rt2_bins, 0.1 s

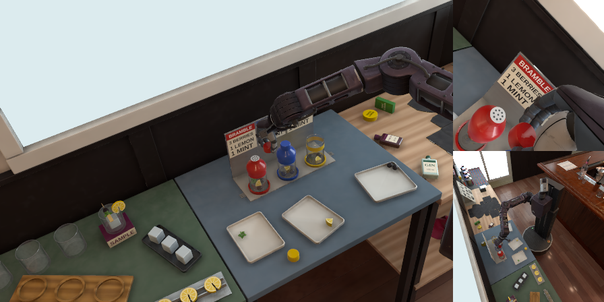R 639 2 170, -1 0 -100, 98 -20 -1, 25, tips 12 20 104, 20 58 105, 5 58 105, -9 35 47, -18 35 43. Base. Camera -58 633 966, 63 -44 -64, -66 -74 -14

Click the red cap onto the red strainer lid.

0 133 133 124 128 128 128 222 128 128 128 128 128 128 128 128 128 128 128 128 128 128 128 128 128 128
